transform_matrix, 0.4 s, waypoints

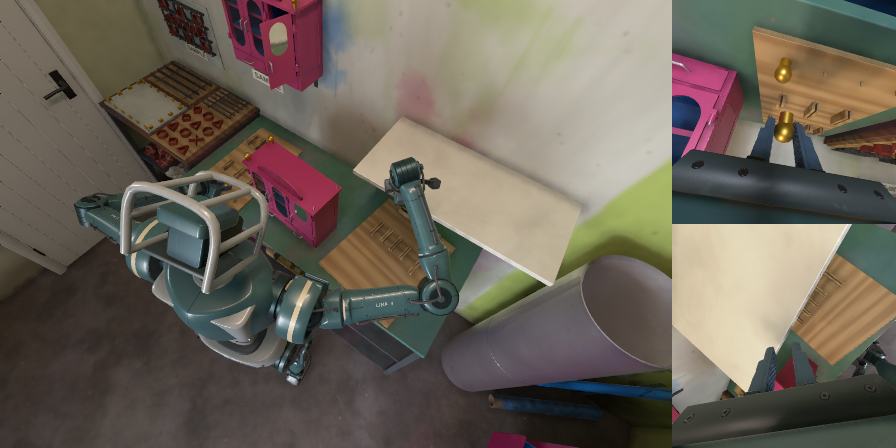R 473 -338 466, 42 0 -91, -82 -44 -37, 22. L 489 383 116, 72 -20 -66, 26 97 -2, 25. Base. Camera -138 -344 1234, 48 16 -86, 36 -93 3
right matrix: 0.403 -0.816 0.415 0.473 -0.897 -0.441 0.004 -0.338 0.180 -0.374 -0.910 0.466; gripper: 0.022
left matrix: -0.642 0.259 0.721 0.489 0.160 0.966 -0.204 0.383 -0.749 -0.015 -0.662 0.116; gripper: 0.025
base: 0.000 0.000 0.000

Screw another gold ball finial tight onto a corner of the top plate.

right matrix: 0.403 -0.815 0.416 0.473 -0.897 -0.441 0.004 -0.338 0.180 -0.375 -0.910 0.466
left matrix: -0.674 0.283 0.682 0.464 0.164 0.958 -0.235 0.271 -0.720 -0.047 -0.692 0.213; gripper: 0.022
